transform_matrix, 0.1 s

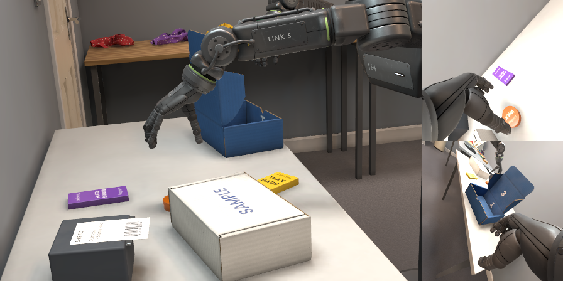R 281 -355 953, 7 5 -100, 82 57 8, 53, tips 12 7 104, 18 72 105, 3 73 105, -10 73 102, -23 72 91. L 721 184 930, 0 -1 -100, -94 34 0, 75, tips 13 5 105, 18 -83 105, 3 -83 105, -11 -83 102, -23 -83 88. Base. Camera 1007 1287 1270, -29 -91 -29, -94 33 -7
right matrix: -0.569 0.820 0.067 0.281 0.822 0.567 0.048 -0.355 0.002 0.082 -0.997 0.953; gripper: 0.053; thumb: 0.012 0.007 0.104; index: 0.018 0.072 0.105; middle: 0.003 0.073 0.105; ring: -0.010 0.073 0.102; little: -0.023 0.072 0.091
left matrix: -0.339 -0.941 -0.004 0.721 -0.941 0.339 -0.006 0.184 0.007 0.001 -1.000 0.930; gripper: 0.075; thumb: 0.013 0.005 0.105; index: 0.018 -0.083 0.105; middle: 0.003 -0.083 0.105; ring: -0.011 -0.083 0.102; little: -0.023 -0.083 0.088
base: 0.000 0.000 0.000

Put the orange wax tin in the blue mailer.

right matrix: -0.568 0.820 0.067 0.280 0.823 0.566 0.051 -0.355 0.004 0.084 -0.996 0.953; thumb: 0.012 0.006 0.104
left matrix: -0.339 -0.941 -0.002 0.721 -0.941 0.339 -0.004 0.183 0.004 0.001 -1.000 0.931; thumb: 0.013 0.004 0.105
base: 0.015 0.017 0.004
